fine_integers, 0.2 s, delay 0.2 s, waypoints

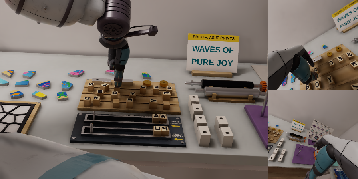R 774 -385 313, 0 0 -100, 100 0 0, 119, tips 21 -14 152, 30 130 154, 6 130 155. L 915 117 56, 1 0 -100, -88 -47 -1, 12, tips 21 -35 153, 23 -81 154, 9 -54 93. Camera 26 -273 502, 84 32 -45, 37 -93 5
77376,-38509,31288,22208,22217,6,11900,2127,-1355,15192,2995,12956,15361,573,13025,15452,91528,11728,5561,-26881,16124,-77,1250,2132,-3460,15316,2318,-8109,15443,892,-5390,9310

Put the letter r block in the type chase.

77426,-38460,31315,22210,22213,13,11900,2125,-1353,15192,2996,12954,15362,572,13023,15453,91822,12058,3761,-26882,16127,-72,1194,2150,-3508,15333,2265,-8154,15452,890,-5390,9322
